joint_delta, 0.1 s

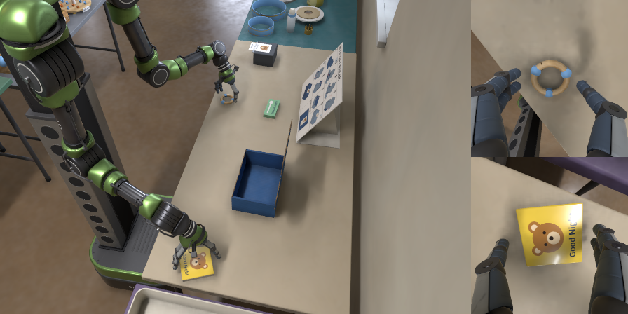R joints 24 -13 100 25 -54 121, 428 -358 38, 5 -20 -98, -93 -37 2, 126, tips 0 -75 145, 12 74 147, -12 74 147. L joints 55 4 83 39 -86 89, 370 517 34, -1 1 -100, 84 -55 -2, 89, tips 0 53 146, 12 -52 147, -12 -54 147. Torso joints 707. Base. Camera 672 -910 1243, -12 64 -75, 99 17 -1

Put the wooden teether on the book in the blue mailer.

R500504466511529482500t500500501i500500500m500500500 L501504465502525479505t500503499i500498500m500499500 B500500500
